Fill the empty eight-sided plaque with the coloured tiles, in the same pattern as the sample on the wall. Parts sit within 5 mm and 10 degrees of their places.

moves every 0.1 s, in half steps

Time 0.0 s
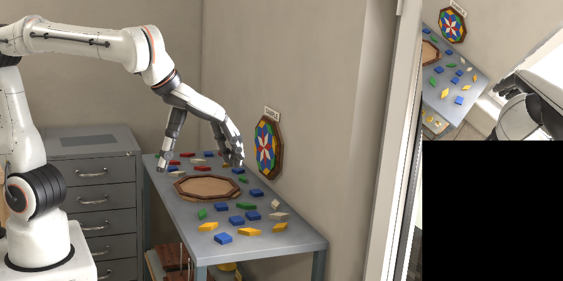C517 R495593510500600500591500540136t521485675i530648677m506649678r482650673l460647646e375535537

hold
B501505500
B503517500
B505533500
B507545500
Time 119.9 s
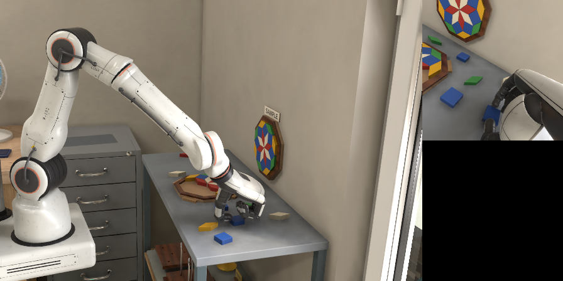C517 R523656566492598520593500538015t524539654i525589656m509561601r486557590l470557581e416536552

R497490501m500500495r500500496l501501497
R496474503500498500500m500500496r500500496l500501497
R491460518500492500500i501494497m500500496r499501496l500500497
R482454542500482500500t500505498i501493497m500500496r499501496l500501497
R473464565500472500500m500500496r500501496l500501497
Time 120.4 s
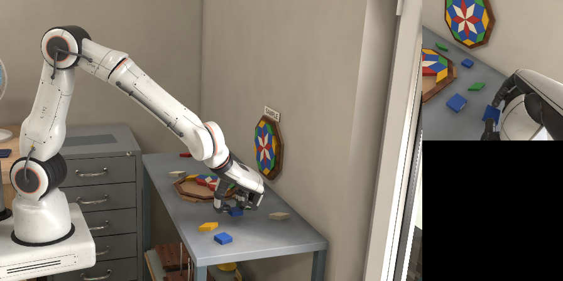C517 R521649571491598519590500544015t524540654i525590657m509561594r486557584l470558576e411535553

R469482578500466500500m500501496r500501497l500501497
R465496587502464501500
R464498589502464501500m500502498r499502499
R462498588502462501500
R464498589502462501500
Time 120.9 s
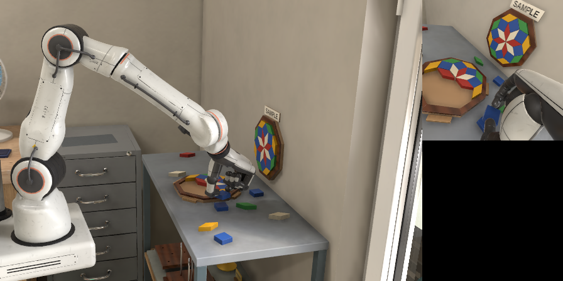C517 R512647593486598514571500570016t524539654i525590657m509564589r486559580l469559573e411535557

R464500585502464501500r500502499
R467502577504468502500
R475506561504474502500
R483510540502482501500
R489510523
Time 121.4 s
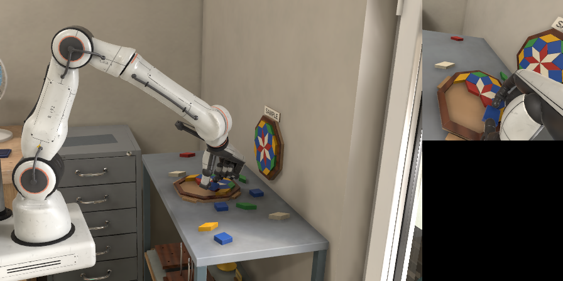C517 R505648611482598510550500587016t524539654i525590657m509564589r486561580l469559573e415536561

hold
hold
R499498497503498499500
hold
R498498499502500501500
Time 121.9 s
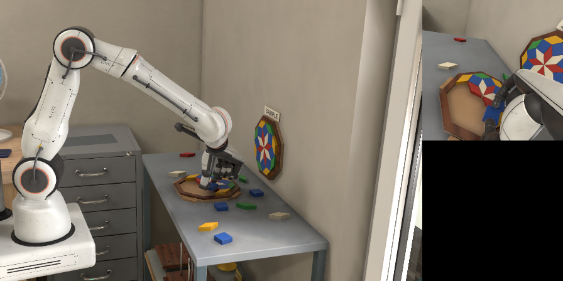C517 R504649612482598511548499588016t524539654i525590657m509564589r486561580l469559573e415536561

hold
hold
R500500500499500502500
R502504501500500504500
R502508501
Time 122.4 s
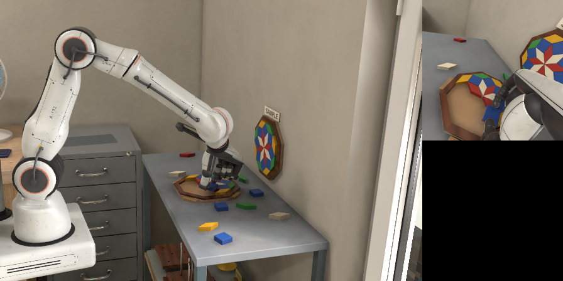C517 R504649612480597511548500588016t524539654i525590657m509564589r486561580l469559573e417536561

R501510498501500503500
R498510499
R498510499
R502506501
R506502501
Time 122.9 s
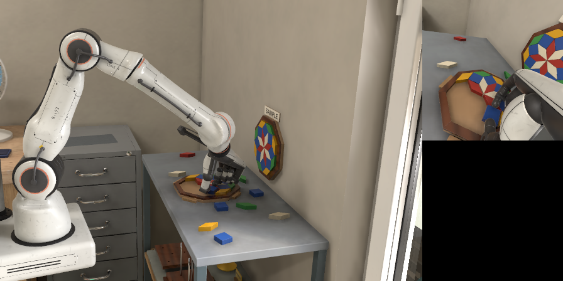C517 R505652612479597512548500588016t524539654i525590657m509564589r486561580l469559573e419537562

R509500500t500503499i500497499
Rt500501500i500499500
Rt500499500i500501500
R498496499t500498500i500502500
Rt500497500i500503500
